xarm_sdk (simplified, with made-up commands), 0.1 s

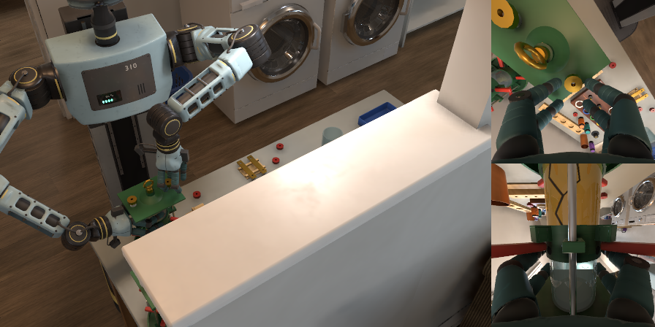R 415 -36 155, -15 97 -21, -99 -15 0, 69, tips 19 -42 131, 19 43 131, -19 38 131, -19 -38 131. L 417 37 243, 0 0 -100, -82 57 0, 31, tips 19 24 131, 19 -24 131, -19 -23 130, -19 23 131. Base. Camera 1429 -202 1343, -64 29 -71, 42 91 -2
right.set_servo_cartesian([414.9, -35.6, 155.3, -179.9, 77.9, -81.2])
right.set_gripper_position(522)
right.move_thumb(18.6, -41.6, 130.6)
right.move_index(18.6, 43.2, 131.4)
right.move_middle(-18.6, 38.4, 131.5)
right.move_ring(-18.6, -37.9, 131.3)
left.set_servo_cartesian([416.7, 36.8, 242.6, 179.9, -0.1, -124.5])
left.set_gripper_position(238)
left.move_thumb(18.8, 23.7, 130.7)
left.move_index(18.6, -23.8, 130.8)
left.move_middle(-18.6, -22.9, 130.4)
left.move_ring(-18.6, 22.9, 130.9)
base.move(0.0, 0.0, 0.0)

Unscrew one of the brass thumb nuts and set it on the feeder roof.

right.set_servo_cartesian([414.7, -35.6, 155.7, -179.9, 77.9, -81.1])
right.set_gripper_position(410)
right.move_thumb(18.4, -8.4, 123.2)
right.move_index(20.6, -6.8, 114.4)
right.move_middle(-16.6, -8.6, 113.5)
right.move_ring(-16.6, 8.1, 115.3)
left.set_servo_cartesian([421.1, 32.2, 242.1, 179.9, -0.1, -143.0])
left.set_gripper_position(178)
left.move_thumb(18.8, 19.7, 130.7)
left.move_index(18.6, -19.8, 130.8)
left.move_middle(-18.6, -19.4, 131.3)
left.move_ring(-18.6, 19.0, 131.4)
base.move(-0.2, -0.1, 0.0)
